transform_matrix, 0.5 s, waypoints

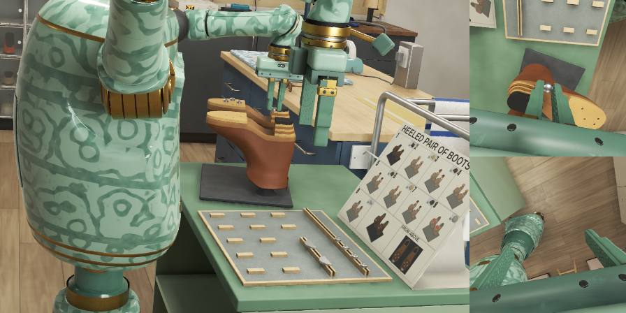R 319 -352 432, 0 0 -100, 0 -100 0, 110. L 388 475 277, -1 0 -100, -100 -5 1, 13. Base. Camera 84 -1454 702, 11 95 -28, 99 -8 10
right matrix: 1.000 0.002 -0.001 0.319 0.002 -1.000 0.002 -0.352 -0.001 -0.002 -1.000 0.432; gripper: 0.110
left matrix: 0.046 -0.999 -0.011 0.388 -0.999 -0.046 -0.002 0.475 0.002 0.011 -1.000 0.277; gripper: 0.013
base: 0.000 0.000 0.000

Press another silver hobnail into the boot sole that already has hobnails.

right matrix: 1.000 0.002 0.000 0.319 0.002 -1.000 0.001 -0.352 0.000 -0.001 -1.000 0.432
left matrix: -0.031 -0.999 -0.010 0.318 -1.000 0.031 -0.002 0.654 0.002 0.010 -1.000 0.278; gripper: 0.000
